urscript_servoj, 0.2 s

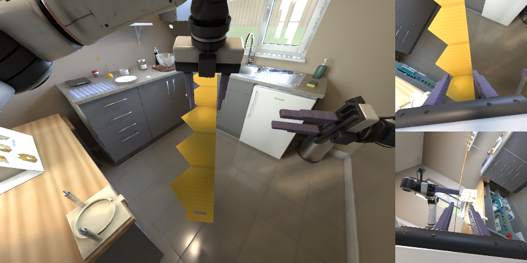R joints 84 75 -92 94 2 63 -29, 474 -205 375, 15 99 0, 34 -5 -94, 42. L joints 113 11 -81 82 93 -101 71, 503 5 401, 33 1 -94, -2 -100 -1, 66. Torso joints 386. Base. Camera 155 5 585, 77 5 -64, 7 -100 0
servoj([1.4602, 1.3151, -1.6085, 1.6373, 0.0370, 1.0998, -0.5119]) # right
rq_move(171) # right
servoj([1.9808, 0.1843, -1.4098, 1.4284, 1.6158, -1.7577, 1.2350]) # left
rq_move(124) # left
set_torso([0.386])
set_base([0.000, 0.000, 0.0000])

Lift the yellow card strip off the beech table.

servoj([1.4782, 1.1936, -1.6184, 1.6458, 0.0300, 1.0682, -0.5008]) # right
servoj([1.9839, 0.1565, -1.4107, 1.3973, 1.5999, -1.7483, 1.2462]) # left
rq_move(129) # left
set_base([0.000, 0.000, 0.0002])
